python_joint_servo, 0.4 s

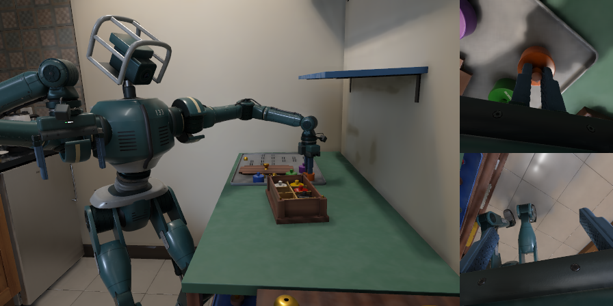R joints 115 62 -86 114 -68 109 -125, 372 -272 270, 0 0 -100, 0 -100 0, 110. L joints 75 101 -88 79 95 -78 -135, 274 670 48, 0 0 -100, 93 -37 -1, 14. Torso joints 311. Base. Camera 1141 -403 443, -78 58 -22, 60 79 -5
right.servo_j([2.002, 1.087, -1.498, 1.983, -1.189, 1.897, -2.173])
right.gripper.move(0.110)
left.servo_j([1.315, 1.764, -1.542, 1.375, 1.659, -1.366, -2.350])
left.gripper.move(0.014)
torso.move(0.311)
base.move(0.000, 0.000, 0.000)

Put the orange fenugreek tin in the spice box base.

right.servo_j([2.002, 1.087, -1.498, 1.983, -1.189, 1.897, -2.174])
left.servo_j([1.334, 1.776, -1.460, 1.436, 1.630, -1.461, -2.302])
left.gripper.move(0.010)
